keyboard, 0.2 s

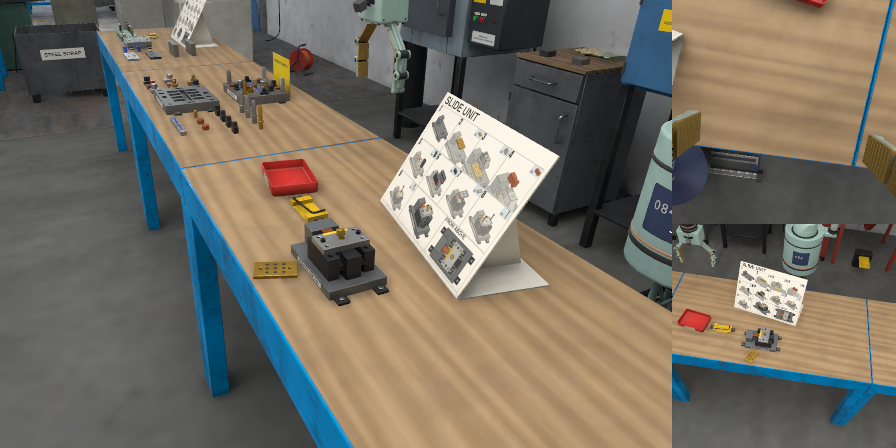R 121 352 1459, 0 100 0, -44 0 90, 176. Camera 580, 1 47 88, 100 -1 0

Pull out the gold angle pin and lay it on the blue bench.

> x40
